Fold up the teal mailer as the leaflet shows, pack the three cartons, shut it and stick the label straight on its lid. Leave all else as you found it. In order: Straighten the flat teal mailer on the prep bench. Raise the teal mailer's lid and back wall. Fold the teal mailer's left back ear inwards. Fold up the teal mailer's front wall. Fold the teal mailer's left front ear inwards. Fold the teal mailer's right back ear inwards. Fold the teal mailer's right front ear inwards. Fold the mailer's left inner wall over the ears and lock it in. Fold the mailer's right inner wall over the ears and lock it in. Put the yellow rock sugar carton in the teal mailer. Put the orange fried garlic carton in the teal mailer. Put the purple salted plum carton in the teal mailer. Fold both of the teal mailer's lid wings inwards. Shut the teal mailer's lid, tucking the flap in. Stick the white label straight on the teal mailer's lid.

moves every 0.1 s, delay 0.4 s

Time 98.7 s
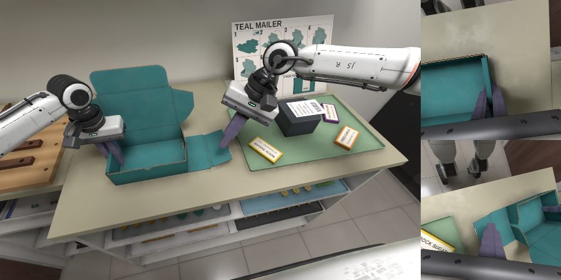C550 R512606340464593489407465510000e600536307 L427625331500600500402500478008e392560265 E488550

hold
hold
hold
R500506500500500499500
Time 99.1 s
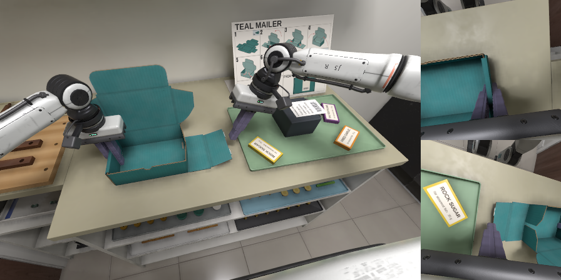C550 R518616350467594492408466479000e597540308 L427625331500600500402500478008e392560265 E488550

R500512499500500498500e498500501
R499519498501501497500e496502502
R497521499501501497500e493505503
R494514498500500500500
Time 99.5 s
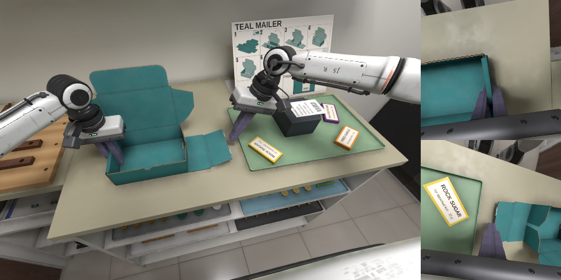C550 R518616350467594492408466479000e597541308 L427625331500600500402500478008e392560265 E488550

R491503498499500504500
R487490498498500508500
R484482497498500511500
R476481495498500512500
